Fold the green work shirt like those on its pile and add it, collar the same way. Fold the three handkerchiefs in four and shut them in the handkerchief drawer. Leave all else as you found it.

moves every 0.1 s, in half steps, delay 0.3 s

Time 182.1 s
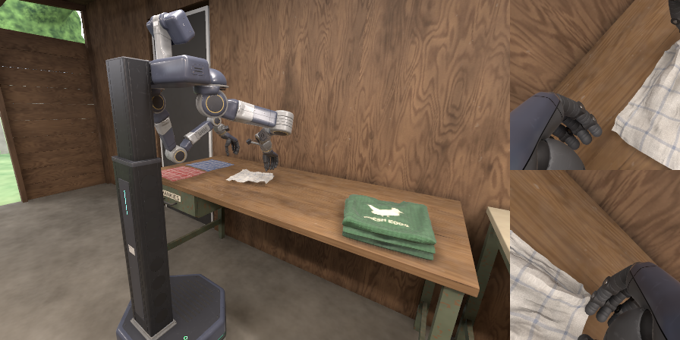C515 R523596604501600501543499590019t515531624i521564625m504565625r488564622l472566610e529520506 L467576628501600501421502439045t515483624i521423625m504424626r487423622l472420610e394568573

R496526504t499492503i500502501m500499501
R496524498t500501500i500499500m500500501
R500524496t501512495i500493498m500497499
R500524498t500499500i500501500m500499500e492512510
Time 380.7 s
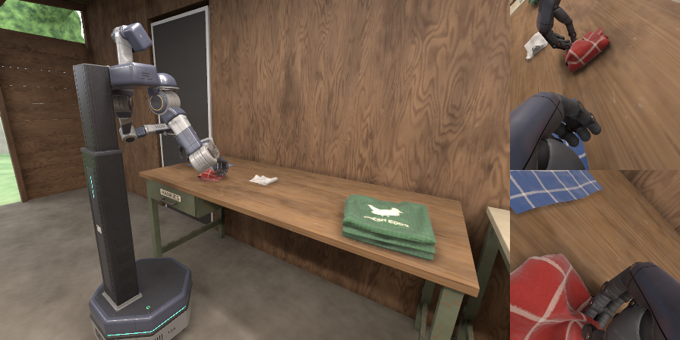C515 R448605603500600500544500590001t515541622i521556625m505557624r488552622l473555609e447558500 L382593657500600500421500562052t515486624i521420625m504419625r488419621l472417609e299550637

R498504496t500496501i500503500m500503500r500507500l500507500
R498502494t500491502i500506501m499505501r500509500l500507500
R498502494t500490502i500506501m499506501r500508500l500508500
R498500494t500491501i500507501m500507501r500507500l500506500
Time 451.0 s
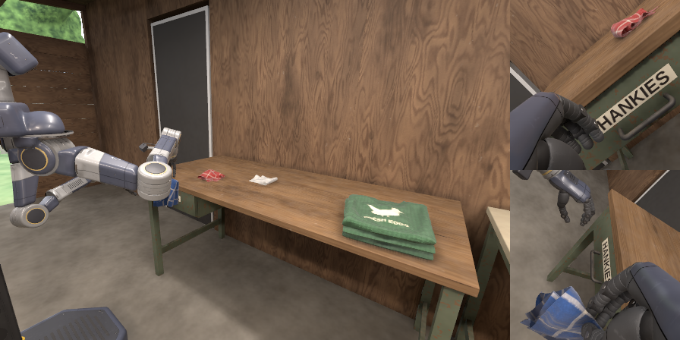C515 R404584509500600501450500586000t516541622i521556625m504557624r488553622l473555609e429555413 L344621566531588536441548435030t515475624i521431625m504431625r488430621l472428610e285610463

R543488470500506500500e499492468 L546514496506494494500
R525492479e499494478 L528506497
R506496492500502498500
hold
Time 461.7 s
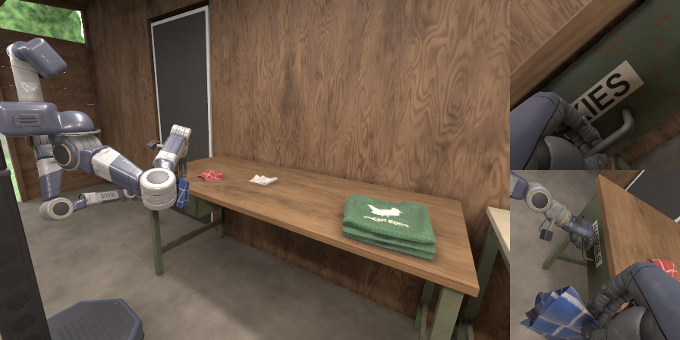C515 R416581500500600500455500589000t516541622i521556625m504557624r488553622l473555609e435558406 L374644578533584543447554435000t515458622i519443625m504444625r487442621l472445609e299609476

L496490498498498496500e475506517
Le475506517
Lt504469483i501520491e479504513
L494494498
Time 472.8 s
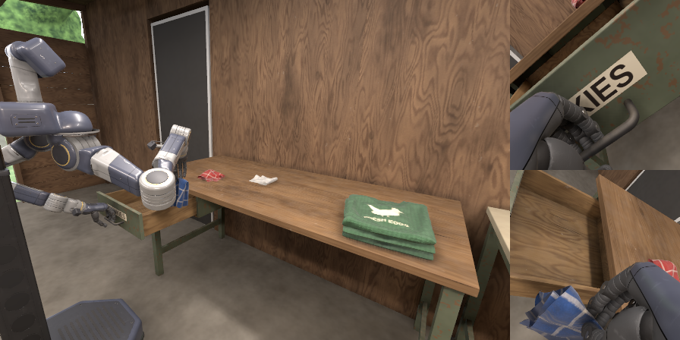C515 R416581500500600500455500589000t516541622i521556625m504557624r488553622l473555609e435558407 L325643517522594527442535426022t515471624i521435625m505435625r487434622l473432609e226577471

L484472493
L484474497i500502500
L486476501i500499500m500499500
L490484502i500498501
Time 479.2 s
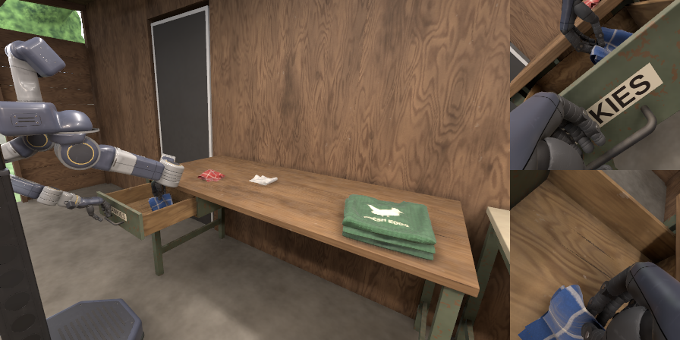C515 R373627557511599491424514564000t516541622i521556625m504557624r488553622l473555609e418566477 L321635516522594527442535426021t515471624i521435626m504435625r487435621l473432609e221570474

R477520515494500490500
R477518515494500490500
R477518515494500492500
R479516513494500492500
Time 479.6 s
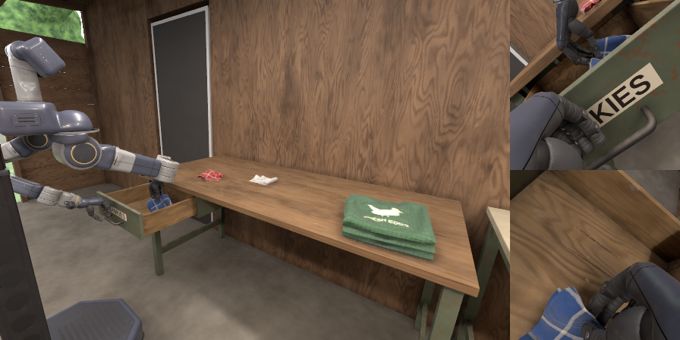C515 R367632561518597485426524563000t516541622i521556625m504557624r488553622l473555609e410565485 L321635516522594527442535426021t515471624i521435626m504435625r487435621l473432609e221570474

R479516513494500492500
R479514513494500494500
R481514513494500494500
R481514513494500492500
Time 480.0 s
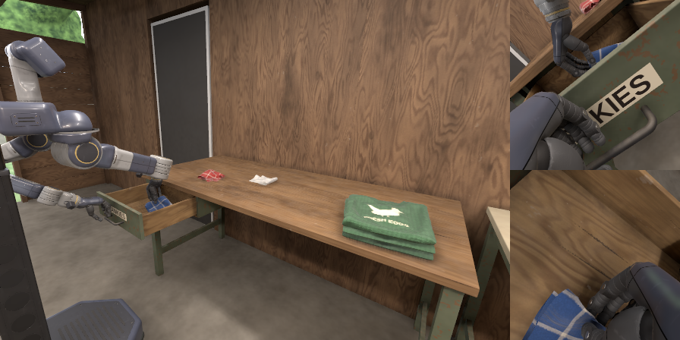C515 R363636564524595480427531561000t516541622i521556625m504557624r488553622l473555609e400564491 L321635516522594527442535426021t515471624i521435626m504435625r487435621l473432609e221570474

R481512513496500494500
R482512511496500494500
R484512511496500494500
R484510511496500494500
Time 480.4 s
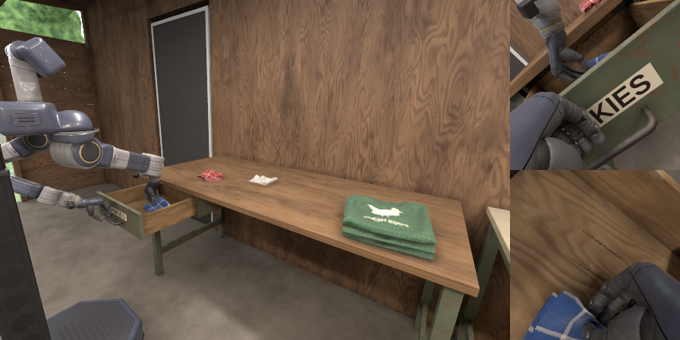C515 R359640568529593475429538560000t516541622i521556625m504557624r488553622l473555609e389564496 L321635516522594527442535426021t515471624i521435626m504435625r487435621l473432609e221570474

R490506506
hold
hold
hold
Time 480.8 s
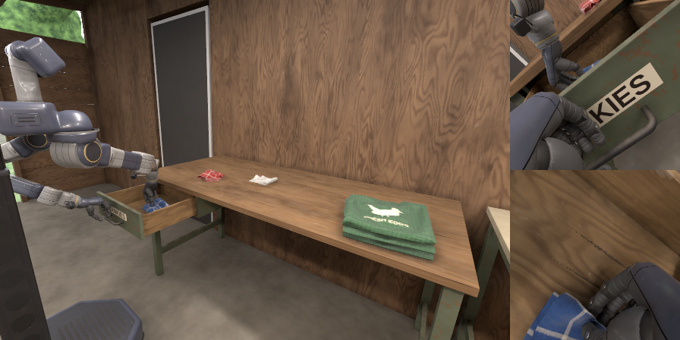C515 R356642570532591472431542558000t516541622i521556625m504557624r488553622l473555609e378563500 L321635516522594527442535426021t515471624i521435626m504435625r487435621l473432609e221570474

hold
hold
R502498496
hold
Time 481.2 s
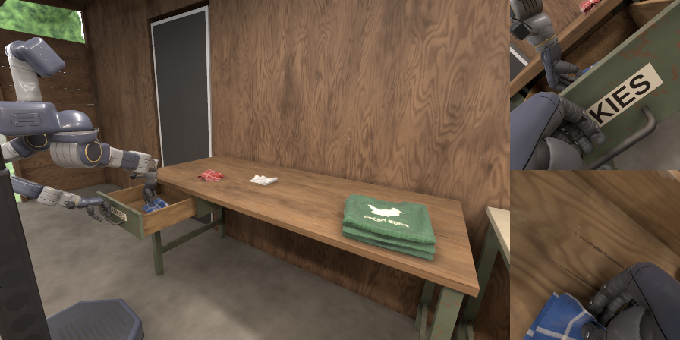C515 R356642570532591473431542558000t516541622i521556625m504557624r488553622l473555609e378563500 L321635516522594527442535426021t515471624i521435626m504435625r487435621l473432609e221570474

hold
hold
R500502498
R500506498t500504499
R498504498t499501500i499498499m500499500r500502500l500502500
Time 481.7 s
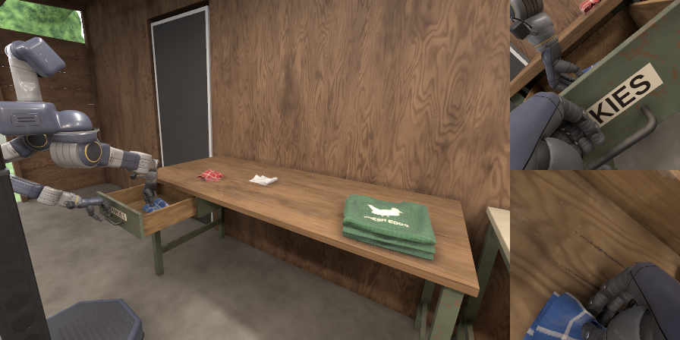C515 R356642570532591473431542558000t516541622i521556625m504557624r488553622l473555609e378563499 L321635516522594527442535426021t515471624i521435626m504435625r487435621l473432609e221570474

R496500500t499494501i500503500m500504500r499507500l500506500
R496496500t499489502i500507501m500506501r500509500l499509500
R496496502t499490502r500508500l500508500
R498496502t500491502i500507501m500506501r500507500l500508500
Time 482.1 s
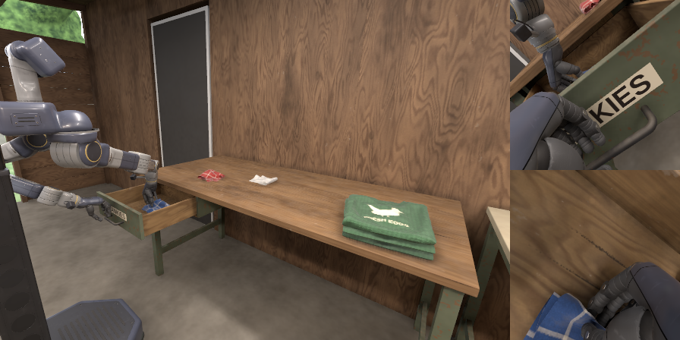C515 R356643570532591473431542558002t516540622i521557624m504558625r488556622l473557609e377563500 L321635516522594527442535426021t515471624i521435626m504435625r487435621l473432609e221570474

R496496500t500495500i500504500m500504500
R498496500t500495500i500504500m500505500r500505500l500505500
R498496502t500498500i500502500m500502500r500502500l500502500
R496494502t500496500i500504500m500504500r500504500l500505500
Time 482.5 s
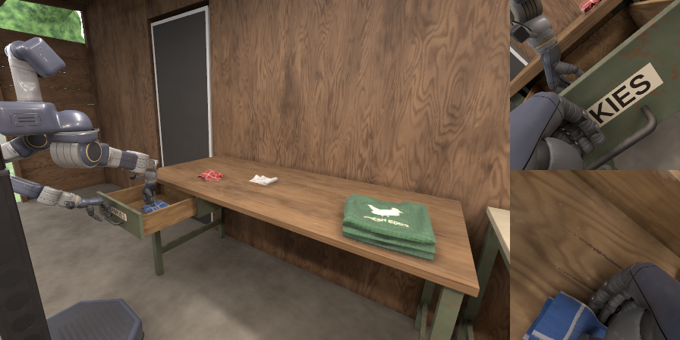C515 R355643571532591473431542558022t515528625i521565626m504565625r487566622l472568610e375563500 L321635516522594527442535426021t515471624i521435626m504435625r487435621l473432609e221570474

Rl500503500
R496496500t500495500i500505500m500505500r500505500l500505500
R496496500i500503500m500503500r500503500
R496496500t500495500i500505500m500504500r500505500l500505500
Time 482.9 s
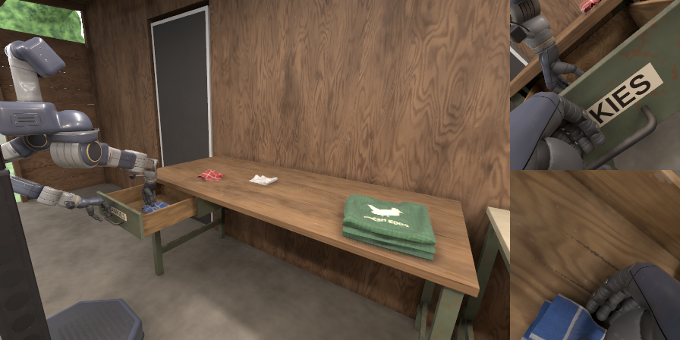C515 R354642571532591473431542558030t515524624i521570626m504570625r487570622l472572610e373562500 L321635516522594527442535426021t515471624i521435626m504435625r487435621l473432609e221570474

R496494500i500503500m500503500r500503500
R498484500
R500474498
R502470498
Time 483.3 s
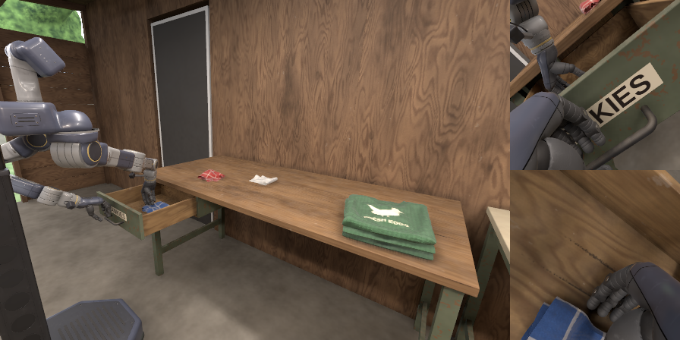C515 R353641572532591473431542558040t515519624i521575626m504574625r487575622l472578610e371561501 L321635516522594527442535426021t515471624i521435626m504435625r487435621l473432609e221570474

R502468498
R500468496
R502468496e526484499
R513468484504500506500e568488489
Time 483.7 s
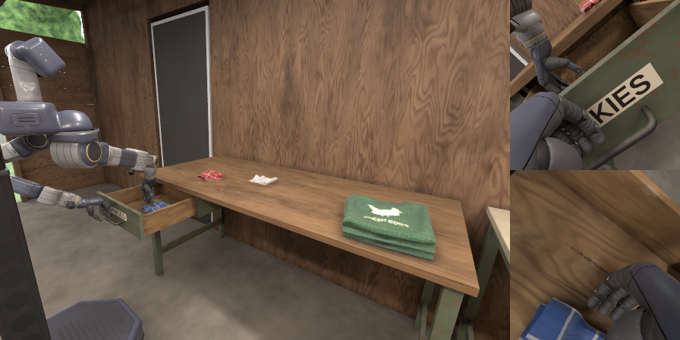C515 R353636572532591473431542559042t515518624i521575626m504575625r487576622l472578610e376560501 L321635516522594527442535426021t515471624i521435626m504435625r487435621l473432609e221570474

R523466473510500512500
R531464463511500514500
R529462461511500514500
R527462463511500514500
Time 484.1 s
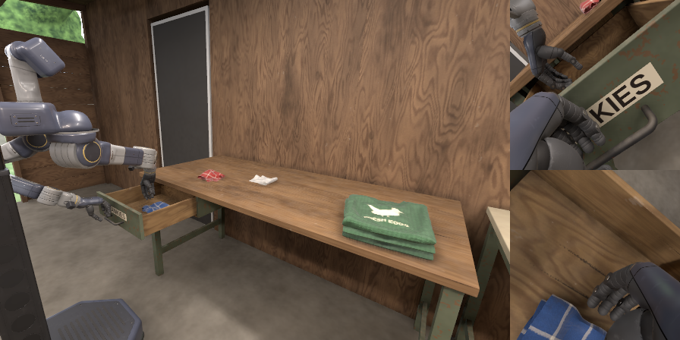C515 R357628569527594477429535560042t515518624i521575626m504575625r487576622l472578610e390558498 L321635516522594527442535426021t515471624i521435626m504435625r487435621l473432609e221570474

R527462463511500516500
R529462463511500516500e568506447
R529464463511500514500e560504448
R519476475508500510500
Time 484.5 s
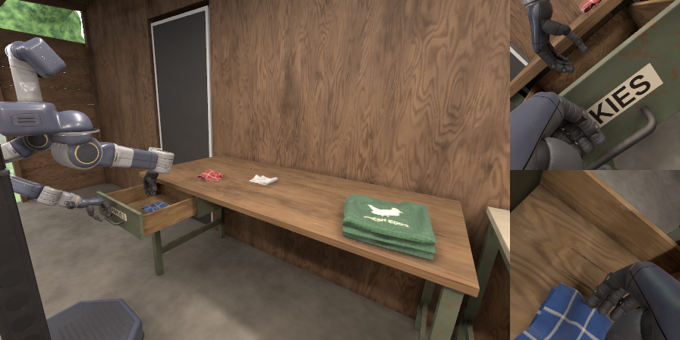C515 R362621562518597485426523563042t515518624i521575626m504575625r487576622l472578610e410560487 L321635516522594527442535426021t515471624i521435626m504435625r487435621l473432609e221570474

R506490490
hold
hold
hold
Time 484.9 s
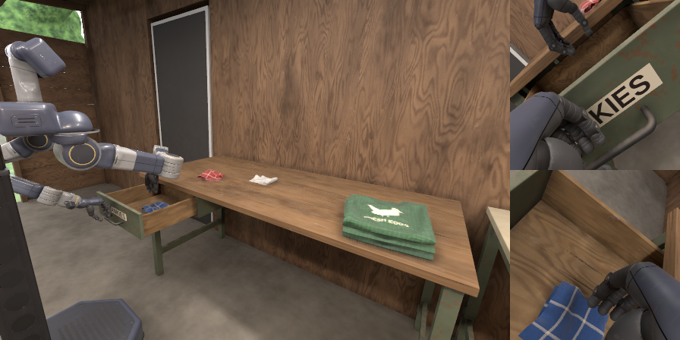C515 R366616557510599491424513564042t515518624i521575626m504575625r487576622l472578610e418560479 L321635516522594527442535426021t515471624i521435626m504435625r487435621l473432609e221570474

R500494498 L500494498
R500484498e500482500 L500482498e500484502
R500470498e500468500 L500470498e500470504
R500458498e500460500 L500460498e500460502
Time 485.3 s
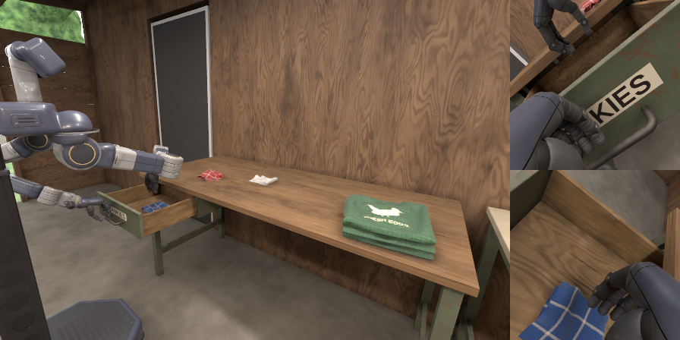C515 R366615557510599491424514564042t515518624i521575626m504575625r487576622l472578610e418560480 L321634516522594527442535426021t515471624i521435626m504435625r487435621l473432609e221570474

R500450498e500456500 L500452498e500456498
R500444498e500452502 L500444498e498452498
R500452498e500456500 L500452498e498456500
R500458498e500458500 L500458498e500460500
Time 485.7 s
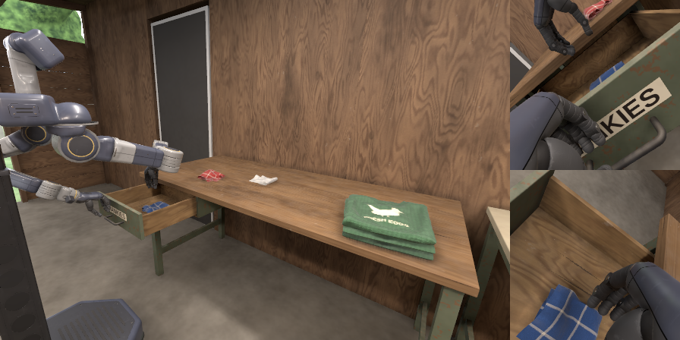C515 R366607558510599491424514564042t515518624i521575626m504575625r487576622l472578610e418552480 L321626516522594527442535426021t515471624i521435626m504435625r487435621l473432609e221562474

R500460498e500460500 L500460498e500460500
R500460498e500460500 L500460498e500460500
R500460496e500460500 L498460498e500460500
R500460496e500462500 L500460498e500460500
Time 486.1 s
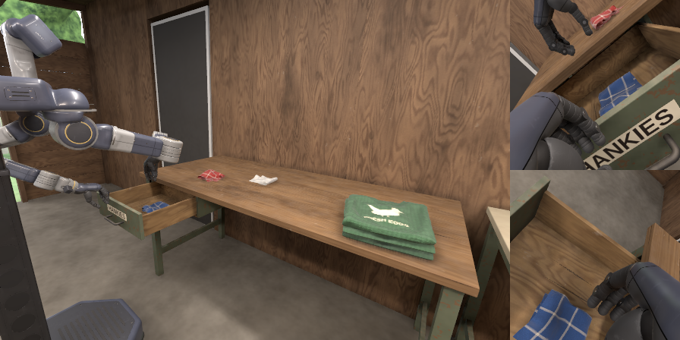C515 R366596558510599491424514564042t515518624i521575626m504575625r487576622l472578610e419542480 L322616516522594527442535426021t515471624i521435626m504435625r487435621l473432609e221552474

R498456498e498458500 L500456498e500458500
R498454498e498456502 L500456498e500458500
R500458498e500458502 L498460498e500460500
R500462498e500462500 L500462498e500462500
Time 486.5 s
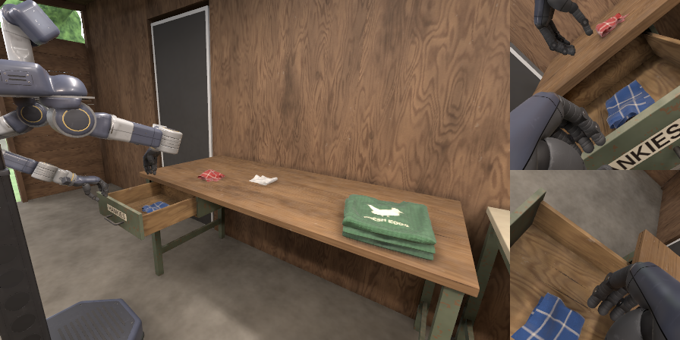C515 R366587557510599491424514564042t515518624i521575626m504575625r487576622l472578610e419533480 L321607516522594527442535426021t515471624i521435626m504435625r487435621l473432609e221543474

R500468498e498464500 L500468498e502464500
R500480498e498474500 L500480498e502474502
hold
R500498498
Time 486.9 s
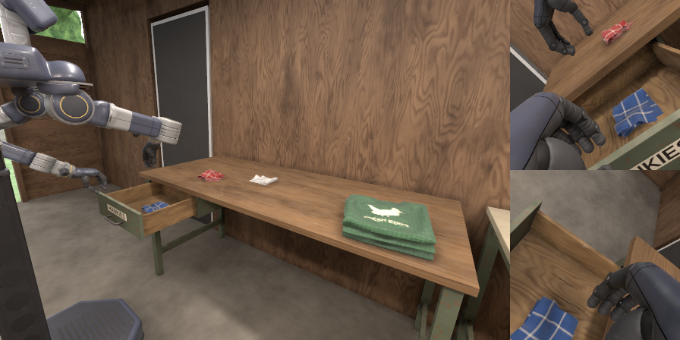C515 R366579558510599491424514564042t515518624i521575626m504575625r487576622l472578610e418524480 L321598516522594527442535426021t515471624i521435626m504435625r487435621l473432609e221534474

hold
hold
hold
R529500475502500500500
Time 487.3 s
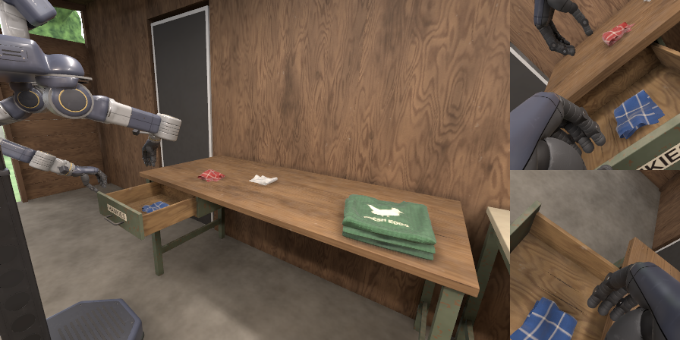C515 R366578558510599491424514564042t515518624i521575626m504575625r487576622l472578610e418523480 L321598516522594527442535426021t515471624i521435626m504435625r487435621l473432609e221533474

R558502452502500502500r500501500
R570504445504500504500
R570504445504500504500e541516429
R568502447502500504500e537508429
R566504446502500504500t500499500i500501500m500501500e531510431
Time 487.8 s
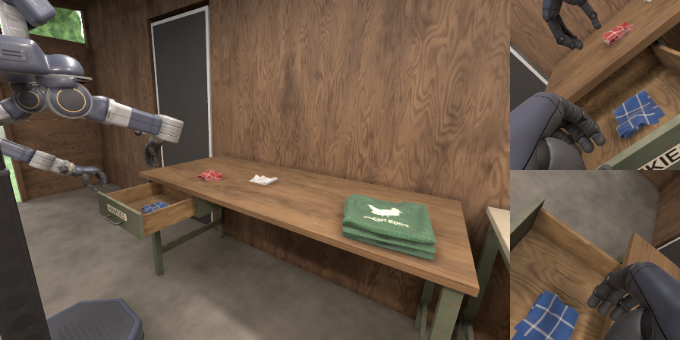C515 R374579551509599492424512564042t515518624i521575626m504575625r487576622l472578610e425526469 L321598516522594527442535426021t515471624i521435626m504435625r487435621l473432609e221533474

R566504446502500502500
R568504447502500502500
R566504448502500504500
R566504446502500504500l500501500e510508434
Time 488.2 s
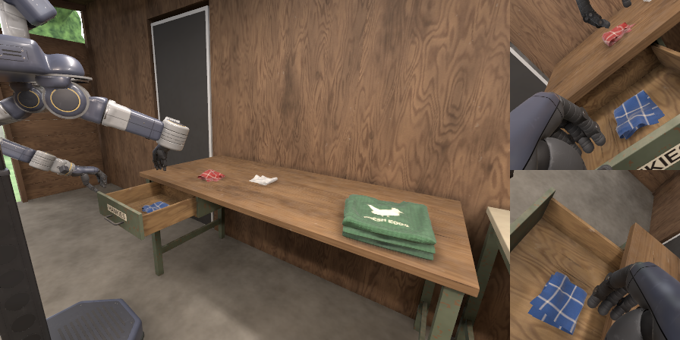C515 R389580540507600495424508565043t515518624i521576626m504576625r487576622l472578610e432529453 L321598516522594527442535426021t515471624i521435626m504435625r487435621l473432609e221533474

R568504447502500502500e508504436
R568504449502500502500e504506440
R566504448502500504500e500508444
R566504448502500504500i500501500m500501500r500501500e498506446
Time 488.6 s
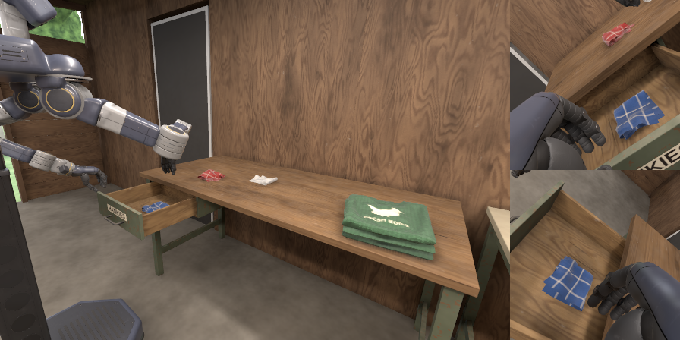C515 R404581528504600497424505565044t515517624i521576626m504576625r487576622l472579610e435531438 L322598516522594527442535426021t515471624i521435626m504435625r487435621l473432609e221533474

R566504448504500502500e498504452
R562504450502500502500e498502458
R537502469
R510498490
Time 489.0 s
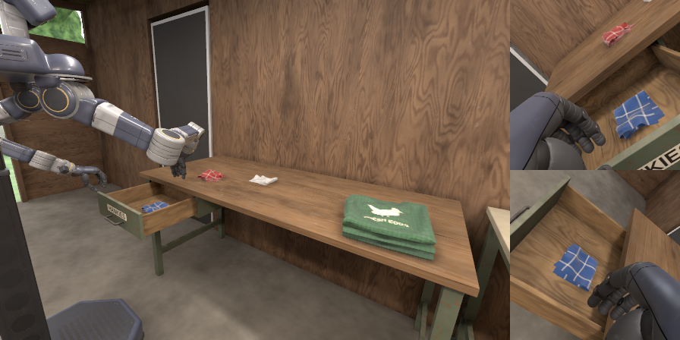C515 R421582515501600500424501565044t515517624i521577626m504577626r487577622l472579610e434533425 L322598516522594527442535426021t515471624i521435626m504435625r487435621l473432609e221533474

R500498500500500500500
hold
hold
hold
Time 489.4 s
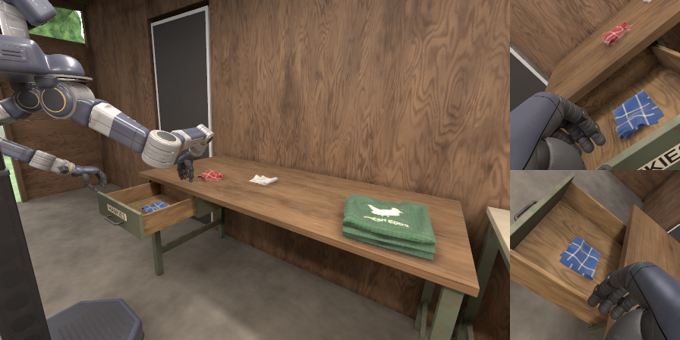C515 R426583511500600500424500565045t515517624i521577626m504577626r487577622l472579610e434533422 L322598516522594527442535426021t515471624i521435626m504435625r487435621l473432609e221533474

hold
L500498500
L506496502502502498500
L518492505504502492500e508510492
L532486509506504488500e515516485
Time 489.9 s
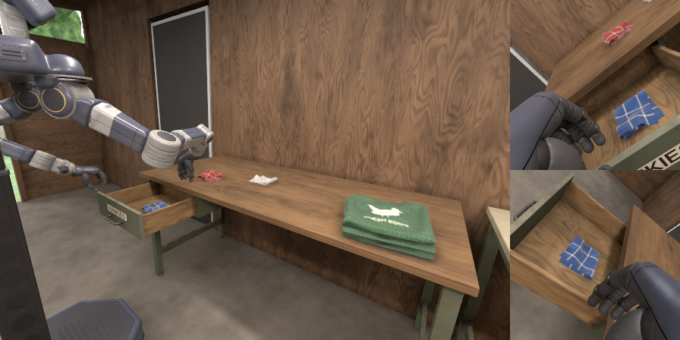C515 R426583512500600500424500565045t515517624i521577626m504577626r487577622l472579610e434533422 L322597516522594527442535426021t515471624i521435626m504435625r487435621l473432609e221533474

L544478514509506484500e521524481
L553472518511508482500e527532479
L563464522513510480500e535538477
L569458529517512479500e543542478
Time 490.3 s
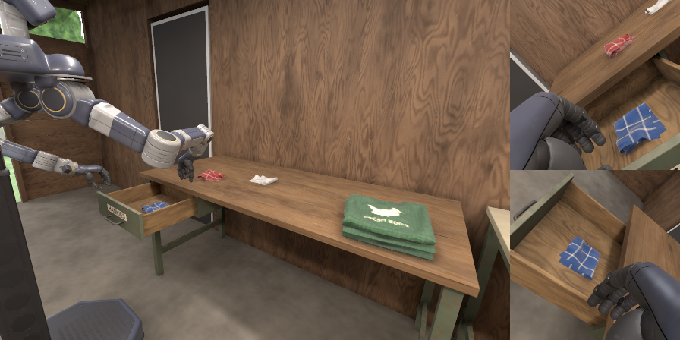C515 R426583512500600500424500565045t515517624i521577626m504577626r487577622l472579610e434533422 L329594518530590530443543430021t515471624i521435626m504435625r487435621l473432609e224537471

L573454533521514477500e551546478
L575448539523516479500e559552480
L572446545525518483500e565556486
L566448551528518489500e572556493
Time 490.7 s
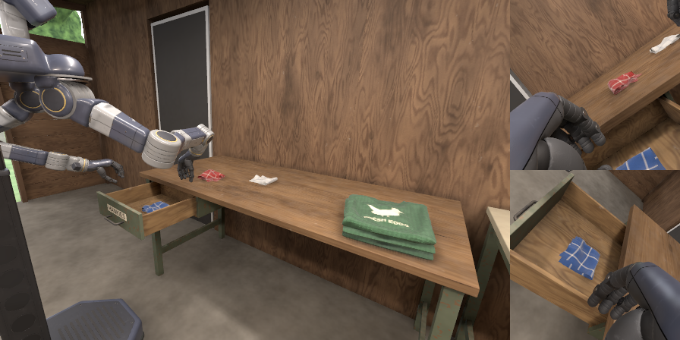C515 R426583512500600500424500565045t515517624i521577626m504577626r487577622l472579610e434533422 L345585525547580538445560441021t515471624i521435626m504435625r487435621l473432609e233546466

L558452558530518495500e578556501
L549460568530518501500e584556511
L539468578528516507500e587554523
L525478585525512515500e587550537
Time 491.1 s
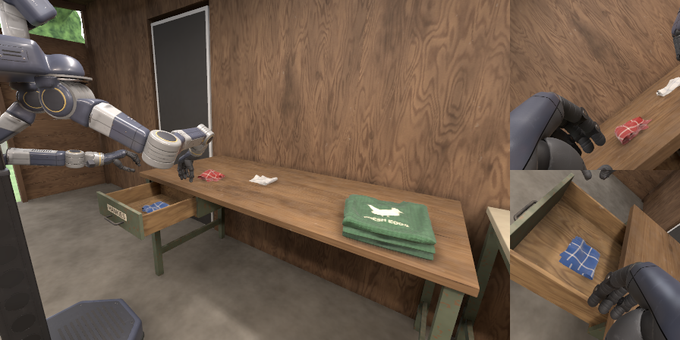C515 R426583512500600500424500565045t515517624i521577626m504577626r487577622l472579610e434533422 L361574536558567546444574463021t515471624i521435626m504435625r487435621l473432609e249558464

L513484591521510521500e582546549
L505488592513508523500e580540561
L499490588507508522500e571532571
L495488578503512522500e559526582
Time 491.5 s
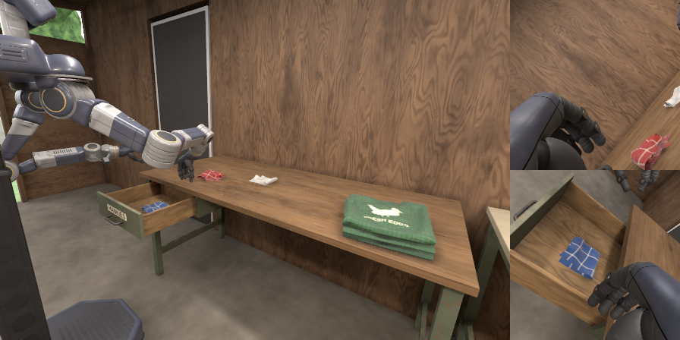C515 R426583512500600500424500565045t515517624i521577626m504577626r487577622l472579610e434533422 L367569555556564552433573484021t515471624i521435626m504435625r487435621l473432609e268569471

L496486566501516520500
L496482552499520518500
L495482540497524518500e516502599
L489486528495526520500e498494602
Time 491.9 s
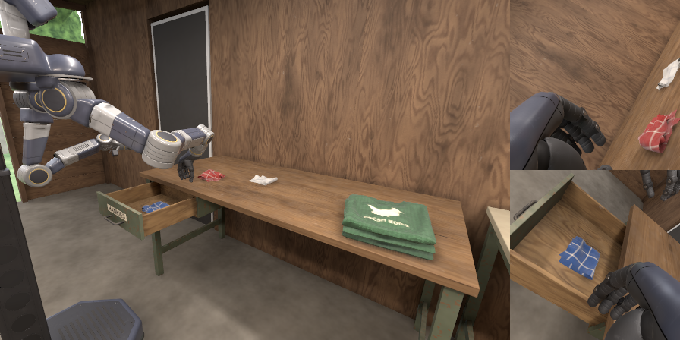C515 R426583512500600500424500565045t515517624i521577626m504577626r487577622l472579610e434533422 L367566574549572549420559494021t515471624i521435626m504435625r487435621l473432609e282575488

L477496521495528526500e480486601
L470502511493530528500e471480593
L458510504491528528500e461474583
L446518500491528530500e451470574
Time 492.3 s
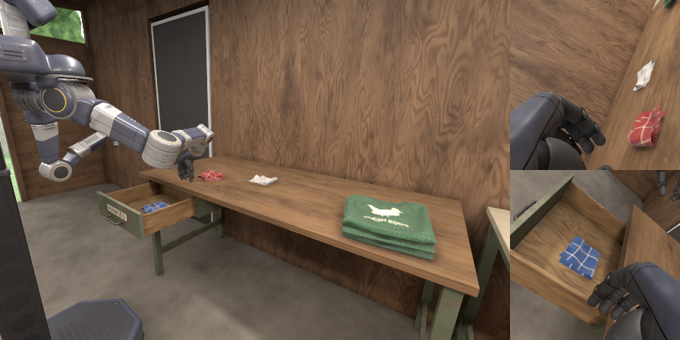C515 R426583512500600500424500565045t515517624i521577626m504577626r487577622l472579610e434533422 L364565580545581537411544510021t515471624i521435626m504435625r487435621l473432609e282574510

L434524496489526532500e444466564
L426526491487522532500e442464554
L422526489485520531500e442462544
L420526489483518529500e447462536
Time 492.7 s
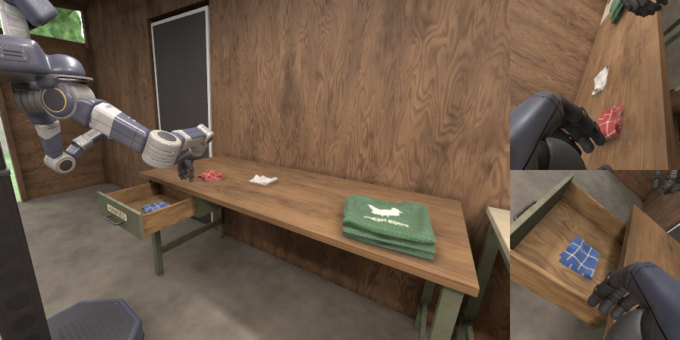C515 R426583512500600500424500565045t515517624i521577626m504577626r487577622l472579610e434533422 L353569580533591524407527525021t515471624i521435626m504435625r487435621l473432609e272568526

L422522487483514527500e449464528
R498500498 L428518487485510523500e455468520
L436514490487508520500e461472515
L448510490489506516500e470478511
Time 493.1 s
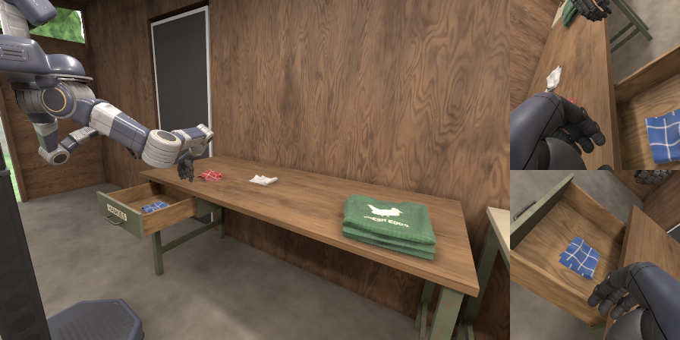C515 R426583512500600500424500565045t515517624i521577626m504577626r487577622l472579610e434533422 L333576576511599508407508536021t515471624i521435626m504435625r487435621l473432609e260560533

L462506491492504512500e480484509
L476504493494502508500e488488506
L488502496
hold
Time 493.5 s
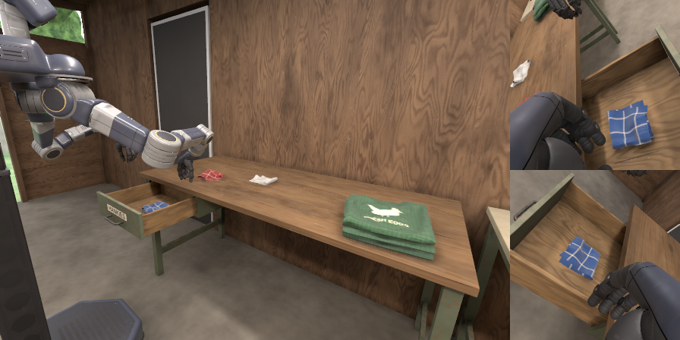C515 R425583512500600500424500565045t515517624i521577626m504577626r487577622l472579610e434533422 L322578574501600500408501539021t515471624i521435626m504435625r487435621l473432609e252555535

hold
hold
hold
hold
L500498498
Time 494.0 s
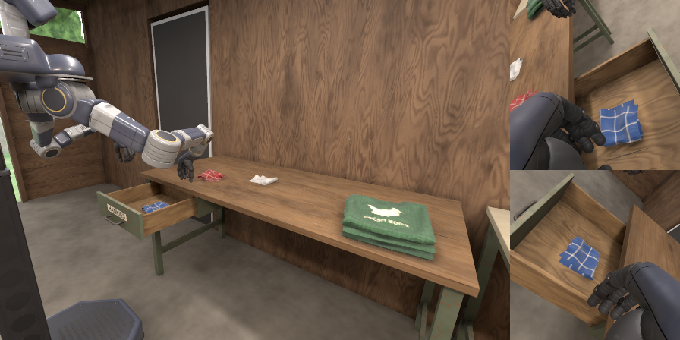C515 R425583512500600500424500565045t515517624i521577626m504577626r487577622l472579610e434533422 L322578574500600500408500539021t515471624i521435626m504435625r487435621l473432609e252555535

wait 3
B503497500
B509491500
B518482501
B526472501
B534465502
